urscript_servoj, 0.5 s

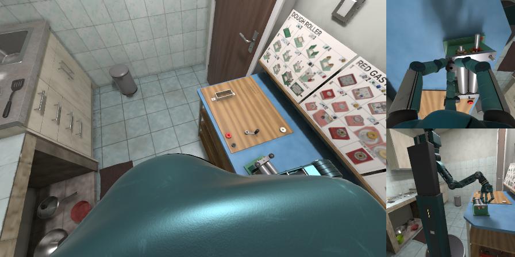R joints 96 27 87 -15 -77 -158, 4 -498 126, 0 0 -100, 48 88 0, 18, tips 0 -17 151, 15 9 151, -16 9 151. Torso joints 756. Base. Camera 91 -22 812, 45 -16 -88, -34 -94 0
servoj([1.6677, 0.4684, 1.5252, -0.2623, -1.3446, -2.7661])
rq_move(223)
set_thumb([0.000, -0.017, 0.151])
set_index([0.015, 0.009, 0.151])
set_middle([-0.016, 0.009, 0.151])
set_torso([0.756])
set_base([0.000, 0.000, 0.0000])

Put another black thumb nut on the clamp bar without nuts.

servoj([1.6673, 0.4600, 1.5056, -0.2643, -1.3177, -2.7583])
rq_move(249)
set_thumb([0.000, -0.006, 0.146])
set_index([0.001, 0.000, 0.143])
set_middle([-0.002, 0.001, 0.144])
